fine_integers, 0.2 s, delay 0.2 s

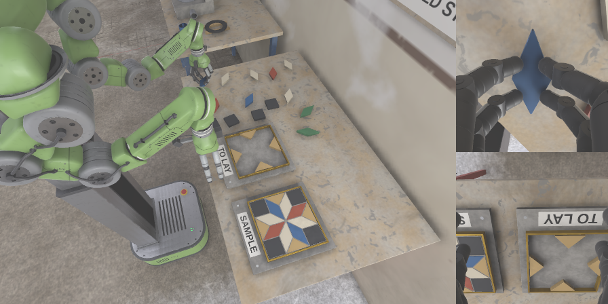R 343 -183 192, 0 0 -100, 0 100 0, 126, tips 18 -74 147, 18 74 147, -18 74 147, -18 -74 147. L 430 369 56, 0 0 -100, 83 -56 0, 13, tips 19 13 146, 18 -16 147, -18 -17 147, -18 16 147. Base. Camera 323 -617 867, 11 54 -83, 96 -28 -6
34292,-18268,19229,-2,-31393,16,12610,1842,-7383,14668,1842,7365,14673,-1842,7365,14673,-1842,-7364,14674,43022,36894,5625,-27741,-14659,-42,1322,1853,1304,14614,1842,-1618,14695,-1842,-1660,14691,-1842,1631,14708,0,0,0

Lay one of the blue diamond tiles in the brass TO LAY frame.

34244,-18362,19225,-2,-31412,-4,12610,1842,-7381,14669,1842,7362,14675,-1842,7362,14675,-1842,-7362,14675,44914,27982,7488,-26104,-17443,48,0,1842,667,14345,1842,-383,14228,-1842,-427,14226,-1842,345,14189,-6,11,0
